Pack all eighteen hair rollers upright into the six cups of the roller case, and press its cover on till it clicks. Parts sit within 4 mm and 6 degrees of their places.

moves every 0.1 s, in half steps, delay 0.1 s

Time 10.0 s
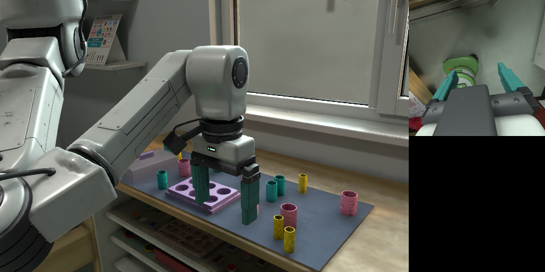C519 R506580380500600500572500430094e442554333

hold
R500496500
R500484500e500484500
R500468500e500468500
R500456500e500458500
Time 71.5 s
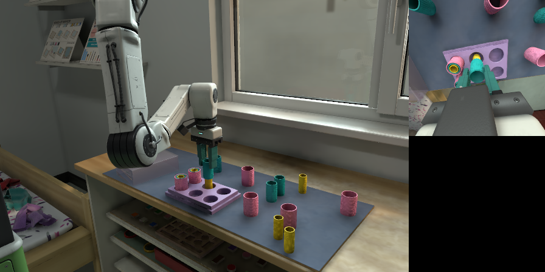C519 R499616512500600500574500432033e456569440

R500548500
R500540500
R500530500
R500518500
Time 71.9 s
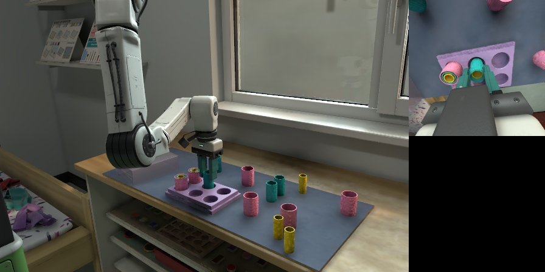C519 R498625512500600500574500432033e456569439

R500508500500500500510
hold
hold
hold
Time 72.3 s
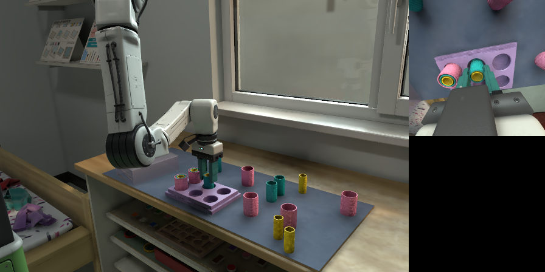C519 R499627512500600500574500432033e456569439

hold
hold
R500500500
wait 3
R500470500
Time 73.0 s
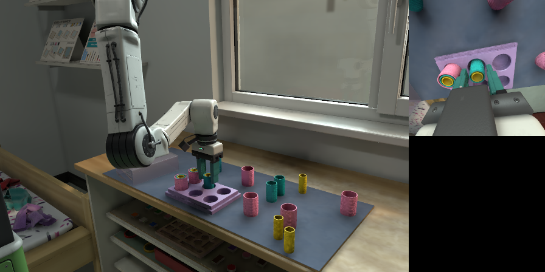C519 R499627512500600500574500432043e456569439

R503442502
R531440511
R561458523500500500514e514516561
R582478533
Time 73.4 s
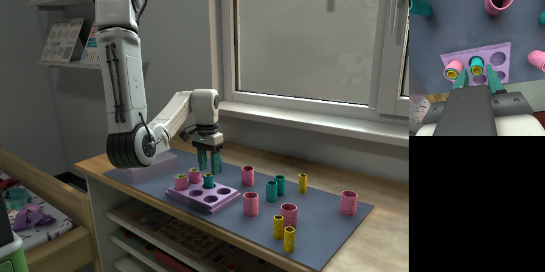C519 R501618513500600500574500432043e456570442

R593492534
R597498536
R593502534
R576508529
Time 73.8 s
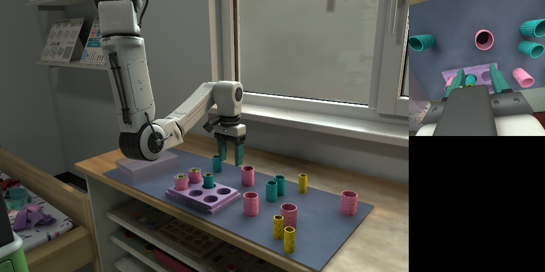C519 R520615520499600500574501432057e458574466

R555512520
R531512511
R512512502
R503508499
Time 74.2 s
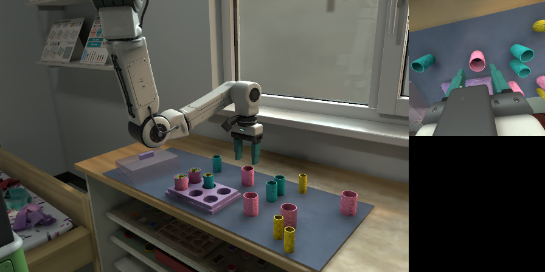C519 R532617525499600500574501432057e459572486

hold
hold
R500500500
R500504500
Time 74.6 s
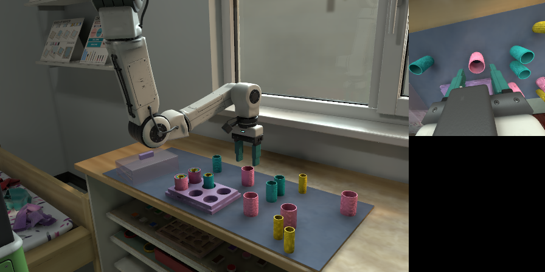C519 R532619525500600500574500432057e459572486

R500526500
R500548500500500500484
R500550500
R500536500
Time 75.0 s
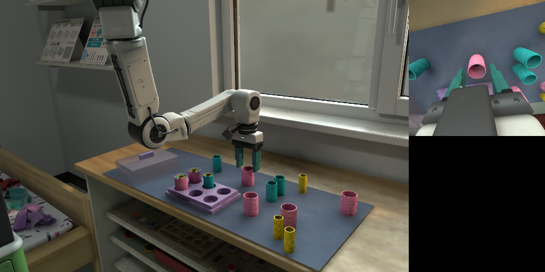C519 R532625525500600500574500432057e459572485

R500518500
hold
hold
R500500500500500500495
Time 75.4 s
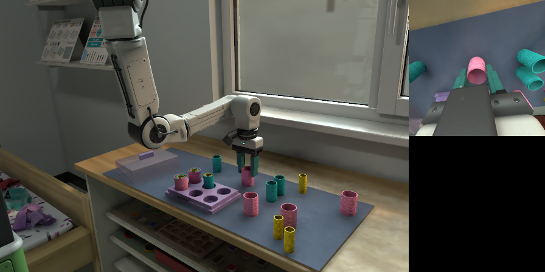C519 R532629525500600500574500432043e459572484

hold
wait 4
R498468499
R493434496
R474416490
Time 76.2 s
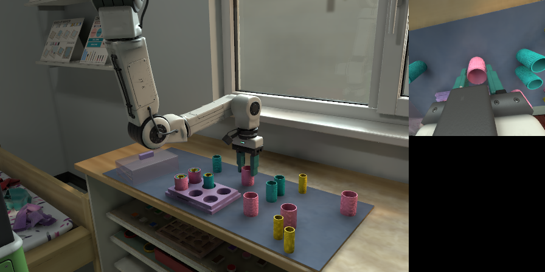C519 R532626525500600500574500432043e459572484

R451416481
R428432473
R410454465
R400476462
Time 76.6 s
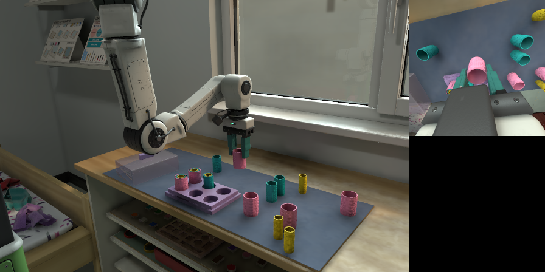C519 R523610521501600500574500432043e458574472

R398492461e505482365
R413506467
R436512475
R464516487
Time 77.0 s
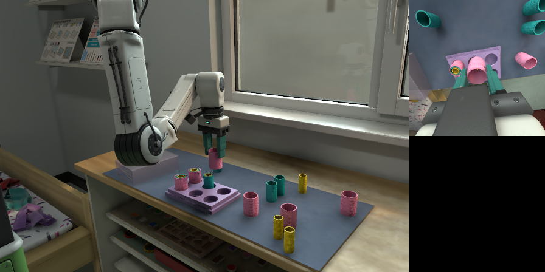C519 R503607513501600500574499433043e459571445

R487514495
R498508499
hold
hold
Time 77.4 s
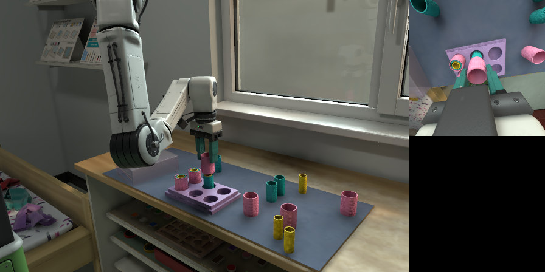C519 R498609512500600500574500432043e458569440

R500500500
R500502500
R500510500
R501522498
R500536500
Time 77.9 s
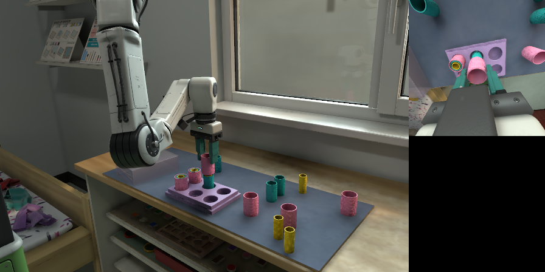C519 R498611512500600500574500432043e458569440

R500546500
R499550502
R499550502
R500540500
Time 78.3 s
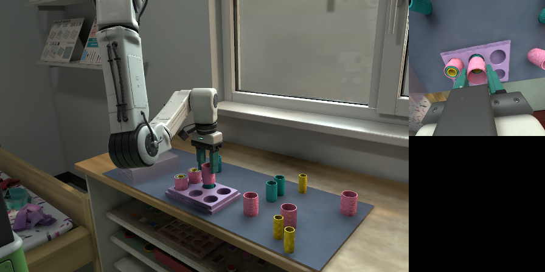C519 R499620512500600500574500432043e457569438

R500530500
R500518500
R500508500501500498510
R500502500500500500509
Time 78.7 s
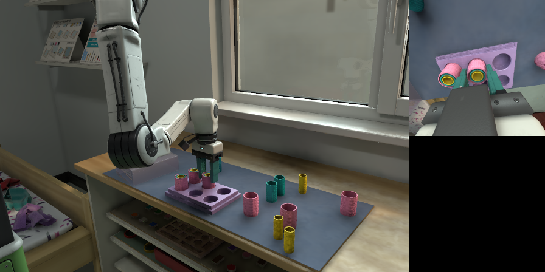C519 R498627512500600500574500432043e457569438

hold
hold
hold
hold
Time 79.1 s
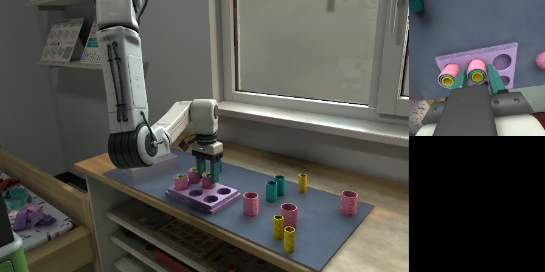C519 R498627512500600500574500432052e457569438

hold
hold
R500466500e507498495
R505436498
R539440497
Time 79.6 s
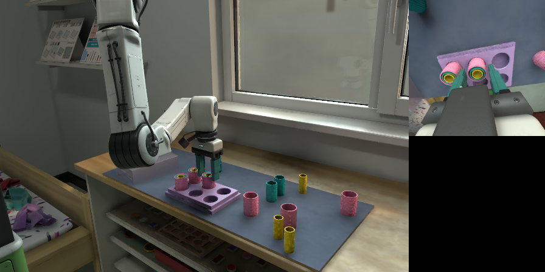C519 R499622512500600500574500433052e458569438

R576462492500500500488
R599482492
R606492491
R603498492
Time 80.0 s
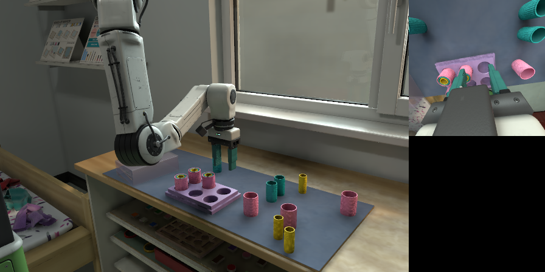C519 R515615510499600500574501433052e459571446

R596500492499500497500
R585502493
R572502495
R566502494
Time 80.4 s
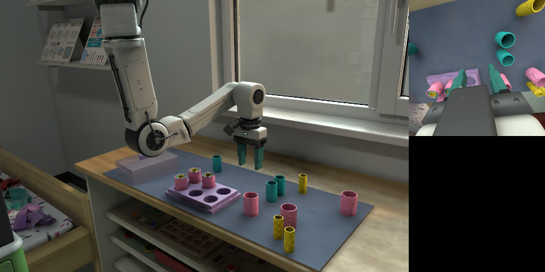C519 R536616509499600501574501433044e458573481

R571500492
R590498491e565460608
R607498494
R615498492
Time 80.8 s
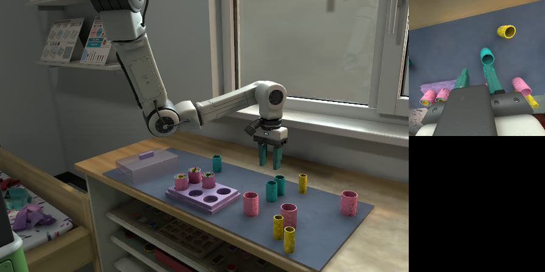C519 R551616507499600501574501433040e466568499

R611500487
R591504489
R566510494
R534512496
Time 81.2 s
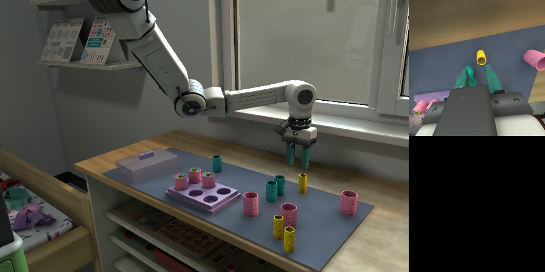C519 R573617505499600501574501433040e490556509

R513512498
hold
hold
hold
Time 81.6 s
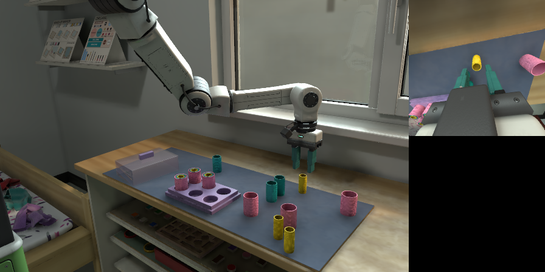C519 R575619505500600500574500433040e491555508

hold
R500504500
R500526500
R500548500500500500484
R500548500
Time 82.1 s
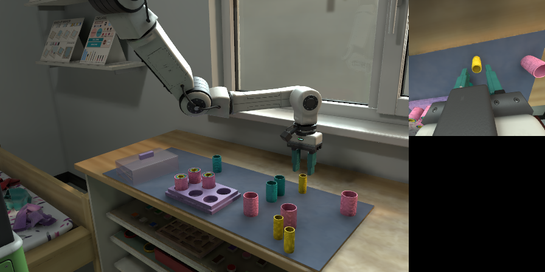C519 R575623505500600500574500433040e491555508

R500534500
R498518499
R498506499
hold
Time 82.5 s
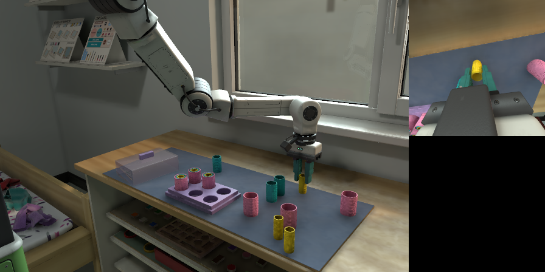C519 R575629505500600500574500433025e492556506

R500500500500500500495
hold
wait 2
R498468499
R491434500e486498517
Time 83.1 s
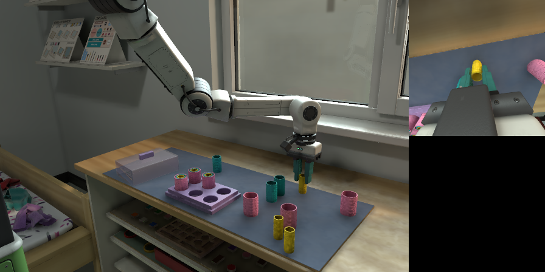C519 R575629505500600500574500433025e492556506

R469414498
R442416497
R413436495
R397458495
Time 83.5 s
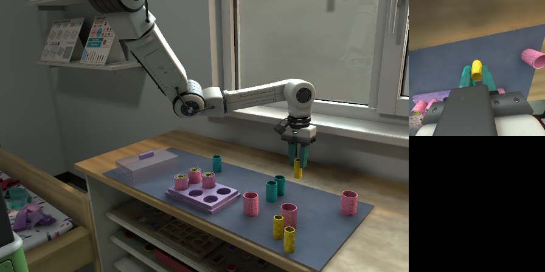C519 R568613505501600500574499433025e484558509

R388476494
R389488493
R405496492e432544393
R425498494e462536364
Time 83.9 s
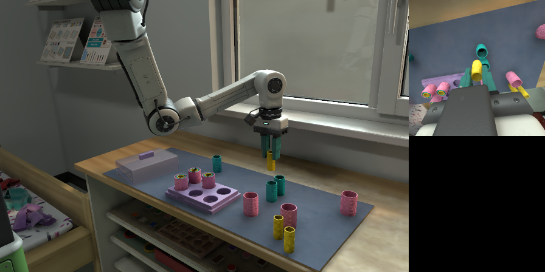C519 R546607504502600500574499433025e464569498

R436498496e488524342
R431498496e503506327
R416500494e501492335
R401504492e489482361
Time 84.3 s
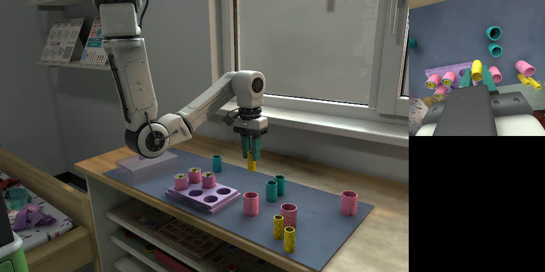C519 R529606503502600499574498433025e460573456

R392504492e480478385
R385502492e474472400
R380502492e474470412
R385504492e476470424
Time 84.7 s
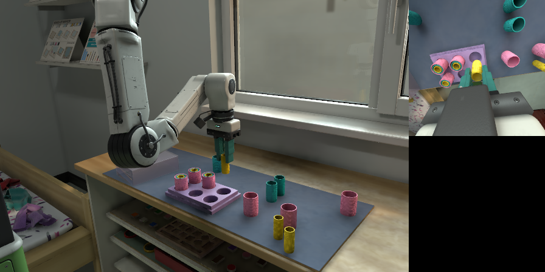C519 R509606501502600500574499433025e456569438

R406508495e481474444
R431512496
R463516497
R485514498
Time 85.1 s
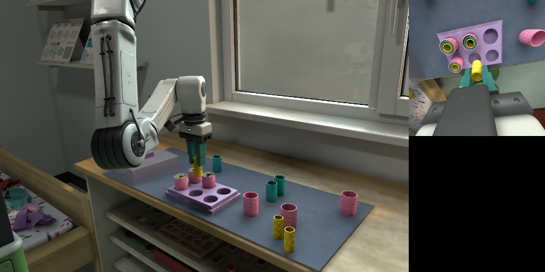C519 R488608500501600500574499433025e452563424

R497508501
hold
hold
hold
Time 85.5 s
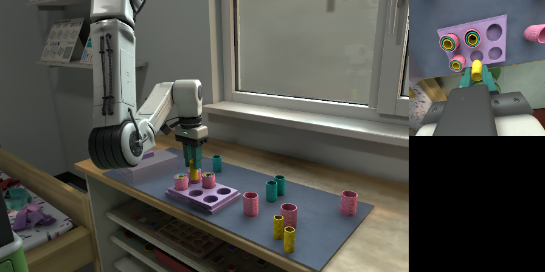C519 R488610500500600500574500433025e451563424

R500536500
R500570500
R499576497
R498562499
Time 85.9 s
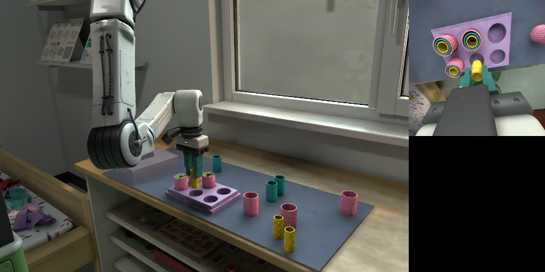C519 R488619500500600500574500433025e451563424

R500542500
R500522500500500500510
R500508500500500500509
hold
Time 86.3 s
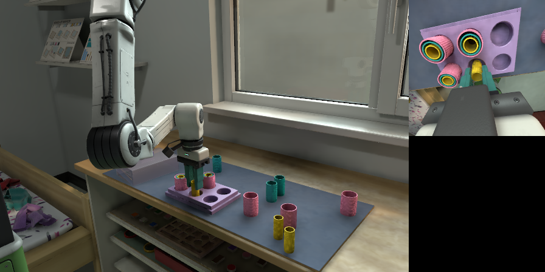C519 R488627500500600500574500433025e450563424

hold
hold
hold
hold
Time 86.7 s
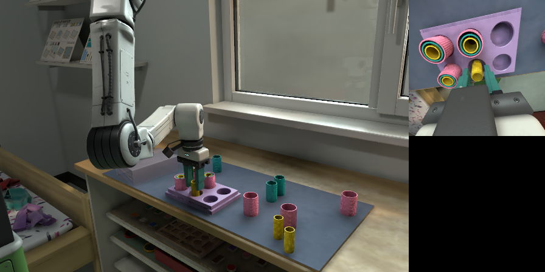C519 R488627500500600500574500433034e450563424

hold
R500470500
R502442505e508502502
R513442535e516518537
R523458568499500502515e520536578
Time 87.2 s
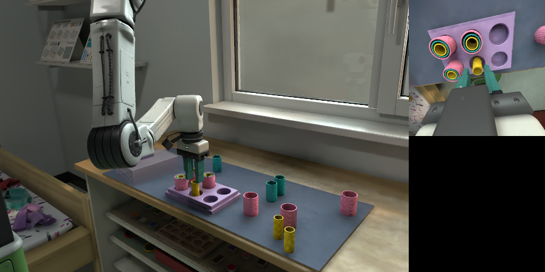C519 R488620501501600500574500433034e451563424

R530476588
R532492594500500500500
R533498597
R533500597
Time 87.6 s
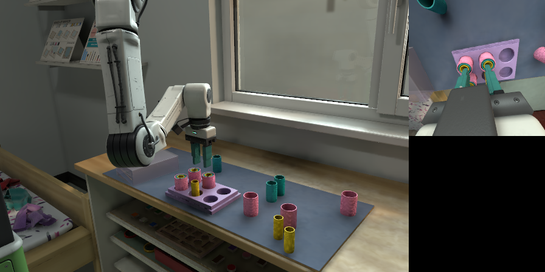C519 R494615520500600500574500433042e455571444

R535500596
R534498595
R533498597
R533502592
